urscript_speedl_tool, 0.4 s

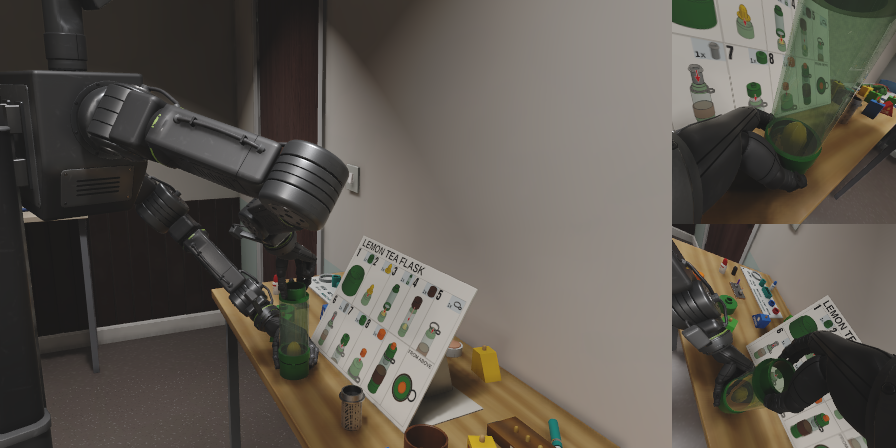R -80 395 1046, 2 100 1, 56 -2 83, 45, tips 12 10 104, 20 66 105, 5 67 106, -9 36 47, -18 35 43. L -79 563 1047, 11 58 -80, -99 0 -14, 56, tips 13 -5 105, 20 -73 105, 5 -74 105, -8 -36 47, -19 -36 43. Base. Camera 586, 0 24 97, 100 -2 0

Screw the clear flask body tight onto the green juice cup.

speedl(in_tool([0.000, -0.004, -0.004, 0.01, 0.03, -1.22]), a=5) # right
rq_move(59) # right
set_thumb([0.000, -0.023, 0.000]) # right
set_index([0.000, 0.030, 0.000]) # right
set_middle([0.000, 0.026, 0.000]) # right
set_ring([0.000, -0.003, 0.009]) # right
set_little([0.000, -0.003, 0.005]) # right
speedl(in_tool([0.000, 0.000, 0.000, 0.00, 0.00, 0.00]), a=5) # left
rq_move(126) # left
set_thumb([0.000, 0.000, 0.000]) # left
set_index([0.000, 0.000, 0.000]) # left
set_middle([0.000, 0.000, 0.000]) # left
set_ring([0.000, 0.000, 0.000]) # left
set_little([0.000, 0.000, 0.000]) # left
set_base([0.000, 0.000, 0.000])
